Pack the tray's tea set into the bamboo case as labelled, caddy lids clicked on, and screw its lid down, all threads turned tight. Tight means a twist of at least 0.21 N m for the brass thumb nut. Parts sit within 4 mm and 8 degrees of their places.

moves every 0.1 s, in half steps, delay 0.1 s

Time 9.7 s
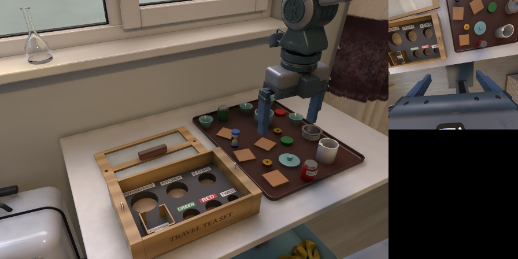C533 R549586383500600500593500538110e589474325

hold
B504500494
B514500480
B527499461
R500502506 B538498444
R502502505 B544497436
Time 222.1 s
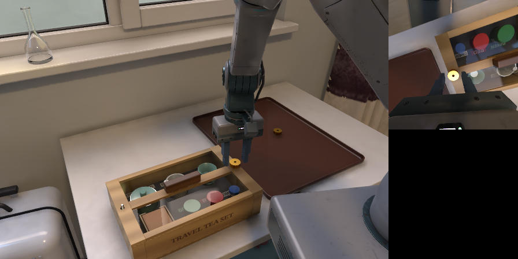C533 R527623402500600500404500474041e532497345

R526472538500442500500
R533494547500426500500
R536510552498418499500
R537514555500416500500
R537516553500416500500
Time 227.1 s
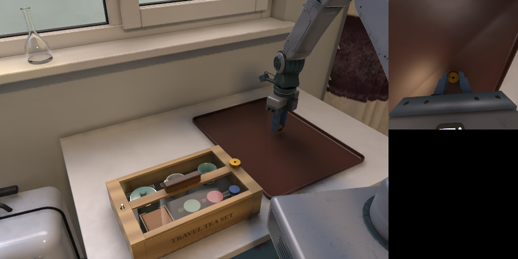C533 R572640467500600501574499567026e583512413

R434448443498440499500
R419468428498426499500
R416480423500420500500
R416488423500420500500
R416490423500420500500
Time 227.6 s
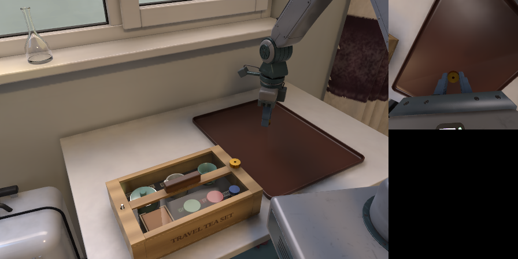C533 R555627452500600501530499595026e580500402

R416490423498420499500
R416488423498420499500
R415488425500420500500
R416490423500420500500
R416490423499420502500
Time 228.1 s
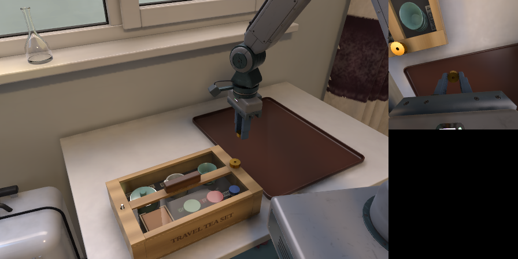C533 R533625432501600501459500591026e574497396

R416490423497420501500
R415490425498420499500
R414490424500420500500
R414490424500420500500
R416488423499422502500
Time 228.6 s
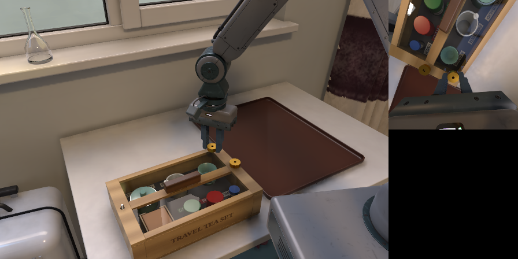C533 R511622412500600500408500540026e566497393

R415488425499422502500
R416490423499420502500
R416490423500420500500
R416490423500420500500
R415490425500420500500e445532494
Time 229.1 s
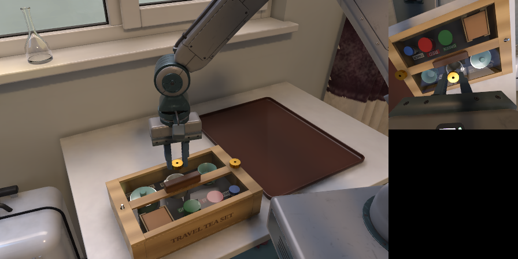C533 R489619392500600500405500469026e555502392

R415490425497420501500e441536492
R419492426497424501500e442540490
R426498431499430502500e443544491
R443506448501444503500
R462512466500462500500
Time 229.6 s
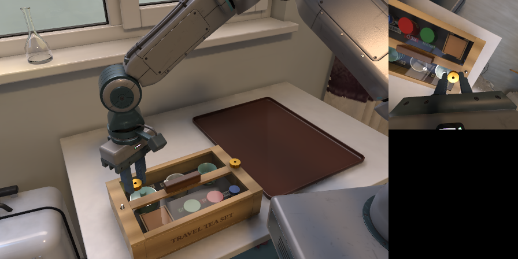C533 R467617373500600500447500415026e540512390

R480512484500482500500
R492508493500494500500
R498504499499498502500
hold
hold
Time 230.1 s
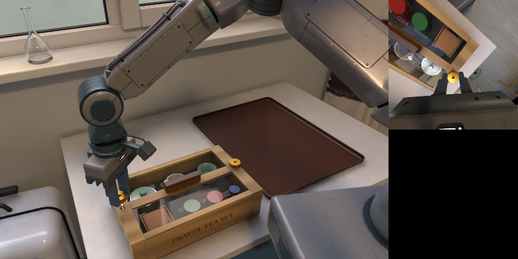C533 R461620368500600500463500407026e535517389

hold
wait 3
R502510501501500498500
R503520499
R501524498
R501518498
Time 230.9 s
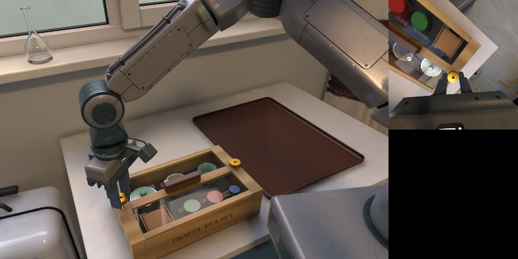C533 R462622368501600500463500407026e534518389

R500508500
hold
hold
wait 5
R500500500
R500502500500508500500
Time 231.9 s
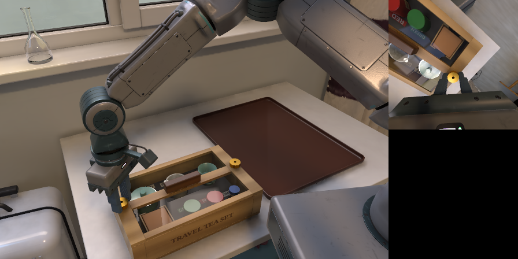C533 R462625368501600500463500407026e533519390

R500502500502550501500
R502504501502594501500
R502504501502618501500
R502504501501622498500
R502504501501624498500
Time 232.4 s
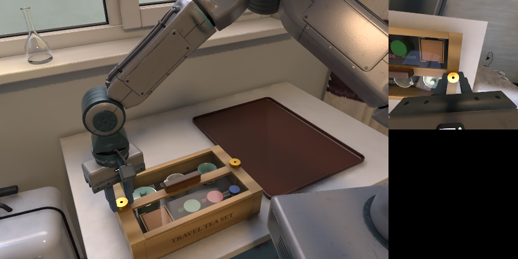C533 R462625368500600500414500449026e532516385

R501504503501624498500
R501504503501624498500
R501504503503622499500
R503504503503622499500
R503504503501624498500
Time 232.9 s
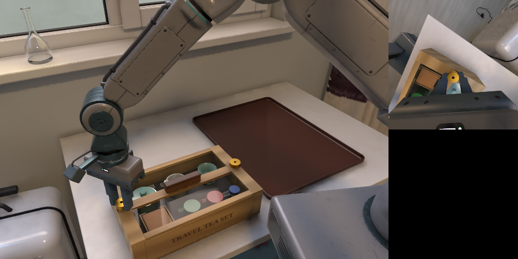C533 R462625368500600500416500554026e530510374

R503504503501624498500
R503504503501622498500
R503504503501622498500
R503504503501624498500
R503504503501624498500
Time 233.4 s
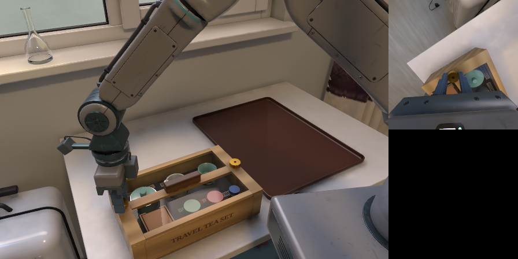C533 R461625368500600500510500599026e527507363

R503504503501624498500
R503504503501622498500
R503504503501622498500
R503504503503624499500
R503504503503624499500
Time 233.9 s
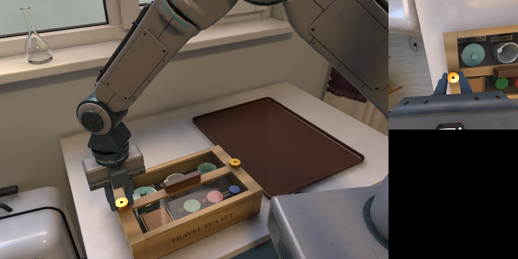C533 R462625367500600499593500536026e525506352

R503504503501622498500
R503504503501622498500
R503504503501624498500
R502504505503624499500
R502504505503624499500
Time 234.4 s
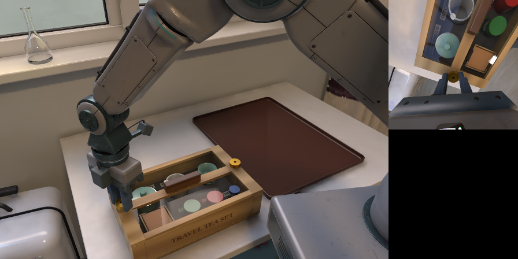C533 R462625367500600499574500432026e522507341

R502504505503622499500
R502504505503622499500
R502504505501616498500
R502502505501574498500
R502502505503530499500
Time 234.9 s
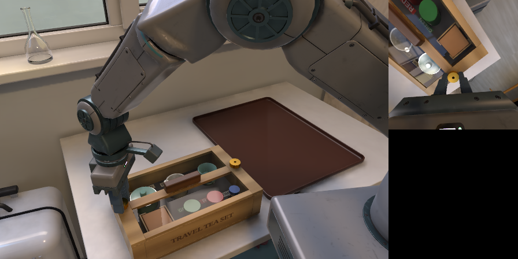C533 R462625367500600499478499402026e519511330

hold
hold
R501500503501498498514
R502496501501490498500
R503496499500450500500
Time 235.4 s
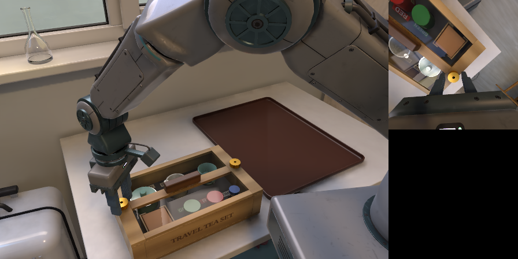C533 R462625367501600500473500404040e519512329

R501498496500406500500
R501500498500382500500
R498500499500378500500
R500500500498378499500
R500500500498378499500
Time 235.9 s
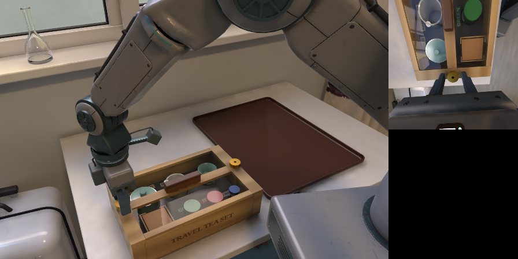C533 R462624367501600501557500418040e521508336

R502500501498378499500
R501500498498378499500
R500500500497378501500
R499500502497378501500
R501500503500378500500
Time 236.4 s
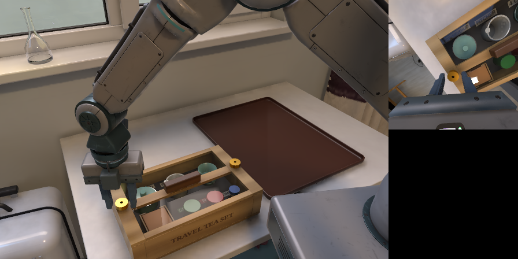C533 R462625367500600500599500514040e524506347

R502500501500378500500
R503500499498378499500
R502500501498378499500
R500500500498378499500
R500500500500378500500
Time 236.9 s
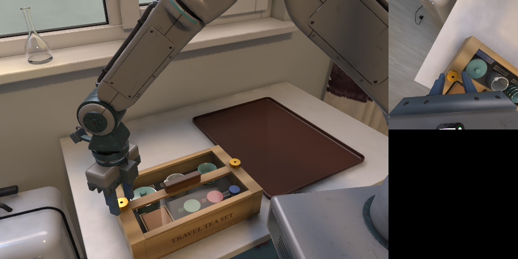C533 R462625367501600500532500595040e526506359

R500500500500378500500e508508535
R500500500498378499500
R500500500498378499500
R499500502497378501500
R502500501497376501500
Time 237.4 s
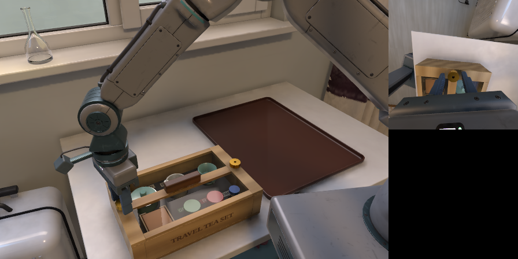C533 R462625368501600500430500571040e529509370

R503500499500378500500
R500500500500378500500
R498500499500386500500
R500500500498426499500
hold
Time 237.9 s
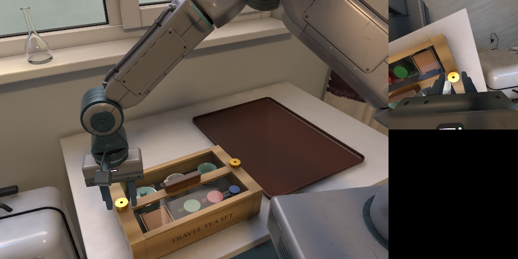C533 R462625368501600501403501474040e531514381

R500500500499496502500
hold
hold
R500500500500500500473
hold
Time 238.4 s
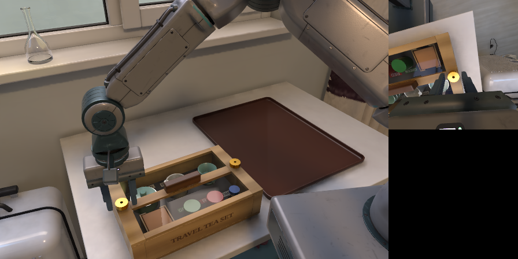C533 R462625368500600500405500469040e532514382

hold
hold
R503500499500508500500
R503500499501550498500
R503500499501594498500
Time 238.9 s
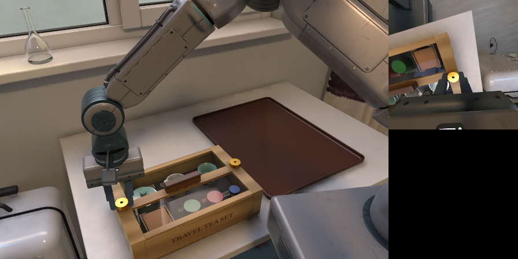C533 R462625368500600500403500474026e531514382

R503500499501618498500
R503500499503622499500
R503500499503624499500
R503500499501624498500
R503500499500622500500
